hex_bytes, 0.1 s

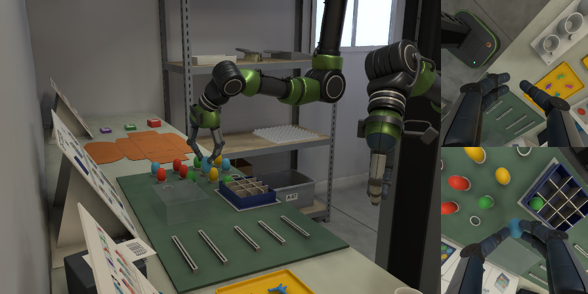R -49 341 1106, -1 100 0, 93 1 -37, 15, tips 0 -16 145, 12 15 146, -12 17 147. L 279 285 680, 0 100 0, -45 0 -89, 16, tips 0 17 146, 12 -16 146, -12 -16 146. Base. Camera 1266, 0 27 96, 100 2 0

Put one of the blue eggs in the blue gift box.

8188C085D800800800FEE800800800800800800800800800800800800800800800E0B800800800800800800800800800800800800
